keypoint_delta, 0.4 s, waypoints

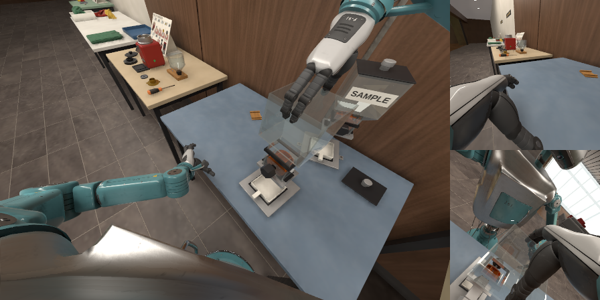R 173 181 263, 3 100 2, -80 3 -59, 96, tips 7 -19 120, 22 104 122, 4 104 123. L -87 529 370, 53 75 41, 56 5 -83, 96, tips 15 36 106, 21 -130 107, 4 -130 108. Base. Camera 588, 0 78 62, 100 0 0

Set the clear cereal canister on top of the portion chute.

R500508499498498500504501506t499522505i500480503m500481500 Lt500500500i500500500m501500500 B500500500
